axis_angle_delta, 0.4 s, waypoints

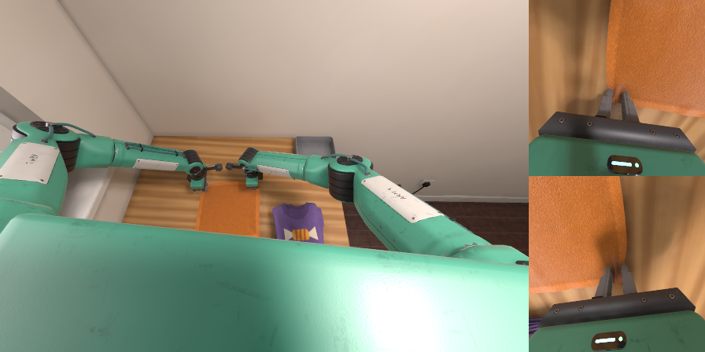R 549 103 15, 1 -1 -100, 99 14 1, 18. L 516 321 16, 1 0 -100, -99 -13 -1, 18. Base. Head 6 60. Camera 122 9 856, 50 5 -87, 10 -99 0

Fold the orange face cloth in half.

right position: -0.6 -0.2 -0.3; rotation: 0.98 -0.10 0.17 0.3; gripper: 1.1
left position: -0.6 -0.1 -0.3; rotation: -0.76 0.65 0.00 0.1; gripper: 1.0
base: 0.0 0.0 0.0
